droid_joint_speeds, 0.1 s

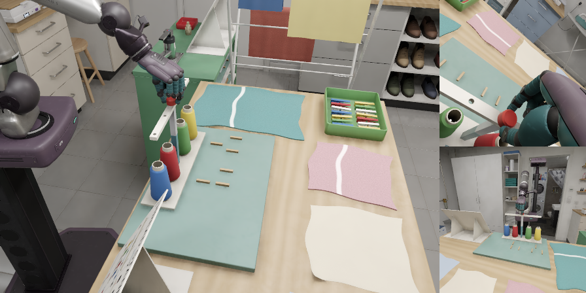R joints -6 -2 -10 115 -10 30 14, 488 -32 1139, 2 -1 -100, 98 -20 2, 11, tips 14 28 125, 16 64 126, 7 45 69, -10 42 62, -22 41 56. Torso joints 714. Base. Camera 621 -857 1637, 0 78 -62, 100 1 1

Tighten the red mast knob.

[0.00, 0.03, 0.00, -0.01, 0.00, -0.02, 0.01, 0.83, 0.000, 0.000, 0.000, 0.010, 0.007, 0.002, 0.000, 0.000, 0.000, 0.000, 0.000, 0.000, 0.000, 0.000, 0.000, 0.000, 0.000, 0.000, 0.00]
